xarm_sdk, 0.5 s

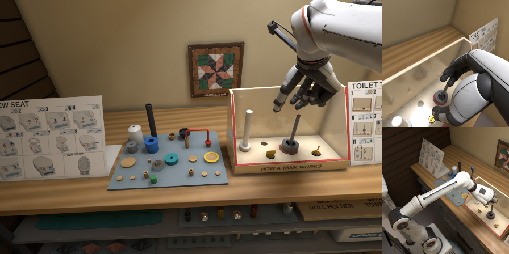R 538 -95 240, 27 20 -94, 42 -90 -7, 64, tips 21 24 177, 34 110 179, 9 109 178, -14 57 93, -30 56 85. Base. Camera -14 215 531, 84 1 -54, -2 -100 -5
arm.set_servo_cartesian([538.3, -94.6, 239.6, -175.5, -19.3, 23.6])
arm.set_gripper_position(402)
arm.move_thumb(20.9, 23.8, 176.5)
arm.move_index(34.1, 109.6, 178.5)
arm.move_middle(8.7, 109.4, 178.2)
arm.move_ring(-13.7, 57.2, 93.4)
arm.move_little(-30.0, 55.8, 84.7)
base.move(0.0, 0.0, 0.0)

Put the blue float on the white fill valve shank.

arm.set_servo_cartesian([516.6, 32.2, 238.4, -175.8, -20.4, 31.7])
arm.set_gripper_position(404)
arm.move_thumb(20.9, 23.2, 177.3)
arm.move_index(34.1, 109.7, 178.5)
arm.move_middle(8.8, 108.8, 177.7)
arm.move_ring(-14.4, 57.8, 92.6)
arm.move_little(-29.7, 55.8, 84.8)
base.move(0.1, 0.1, 0.0)
